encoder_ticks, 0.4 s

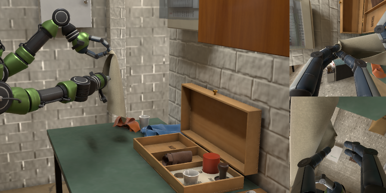R joints -30 -7 98 107 -12 131, 483 147 269, 23 93 -29, -89 8 -45, 33, tips 0 -26 145, 12 24 146, -12 25 146. L joints 0 -5 139 10 -103 -13, 541 165 411, 90 -29 -31, -30 10 -95, 0, tips 0 3 144, 12 -3 147, -12 -4 147. Torso joints 773. Base. Camera 109 -1396 586, 35 91 -23, 93 -36 0
1706,1964,3161,3264,1913,3542,33,0,-26,145,12,24,146,-12,25,146,2053,1991,3629,2158,873,1896,0,0,3,144,12,-3,147,-12,-4,147,773,0,0,2048

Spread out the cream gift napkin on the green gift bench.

1686,1988,3123,3362,1928,3441,34,0,-26,145,12,25,146,-12,25,146,2053,1991,3630,2158,873,1895,0,0,-19,130,12,17,136,-12,16,136,773,0,0,2048
